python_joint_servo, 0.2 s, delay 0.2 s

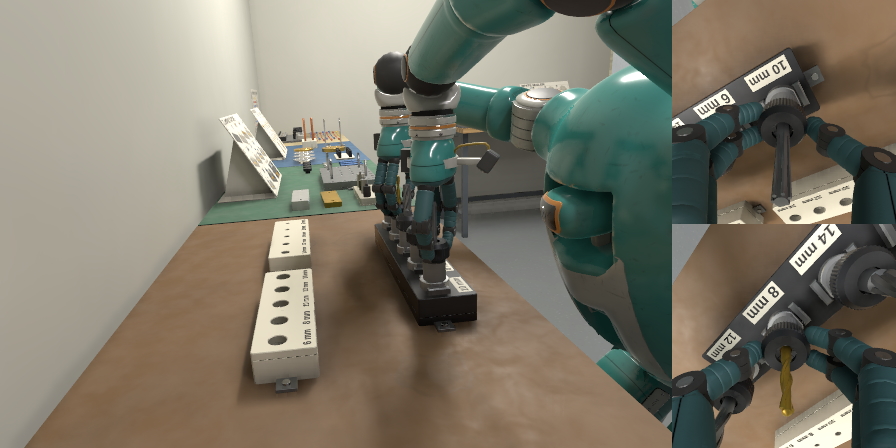R joints 109 81 -60 132 -71 95 -149, 370 -199 965, 0 -1 -100, 68 74 0, 34, tips 0 -26 145, 12 25 146, -12 25 146. L joints 140 54 -91 120 -66 75 149, 373 37 964, 0 -1 -100, 54 84 -1, 34, tips 0 26 145, 12 -25 146, -12 -25 146. Torso joints 394. Base. Camera 541 636 1175, -6 -96 -27, -99 8 -7
right.servo_j([1.896, 1.416, -1.039, 2.304, -1.237, 1.664, -2.602])
right.gripper.move(0.034)
right.move_thumb(0.000, -0.026, 0.145)
right.move_index(0.012, 0.025, 0.146)
right.move_middle(-0.012, 0.025, 0.146)
left.servo_j([2.443, 0.943, -1.596, 2.101, -1.144, 1.315, 2.593])
left.gripper.move(0.034)
left.move_thumb(0.000, 0.026, 0.145)
left.move_index(0.012, -0.025, 0.146)
left.move_middle(-0.012, -0.025, 0.146)
torso.move(0.394)
base.move(0.000, 0.000, 0.000)

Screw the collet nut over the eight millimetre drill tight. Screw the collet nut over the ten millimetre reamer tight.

right.servo_j([1.941, 1.421, -1.100, 2.297, -1.224, 1.639, -1.812])
right.gripper.move(0.019)
right.move_thumb(0.000, -0.016, 0.142)
right.move_index(0.012, 0.019, 0.144)
right.move_middle(-0.012, 0.017, 0.144)
left.servo_j([2.333, 0.937, -1.474, 2.087, -1.179, 1.406, 1.806])
left.gripper.move(0.019)
left.move_thumb(0.000, 0.015, 0.142)
left.move_index(0.012, -0.016, 0.144)
left.move_middle(-0.012, -0.017, 0.144)
